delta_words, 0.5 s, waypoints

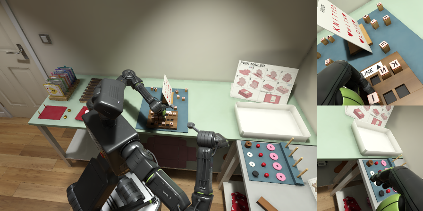R 244 816 492, 0 100 0, 78 0 62, 96, tips 15 -12 123, 21 106 124, 4 106 125, -13 107 122, -28 104 102. L 19 1045 900, 17 98 -9, -9 -8 -99, 6, tips 15 -32 124, 16 -62 125, 6 -45 62, -10 -43 56, -22 -42 51. Base. Camera 1107, -2 72 70, 100 2 0

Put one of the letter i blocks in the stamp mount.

R right 0 L left 3 down 10 near 2 tipaway 4 tipright 6 close 6t501485496i502514496m500500500r500500500l500500500 B500500500
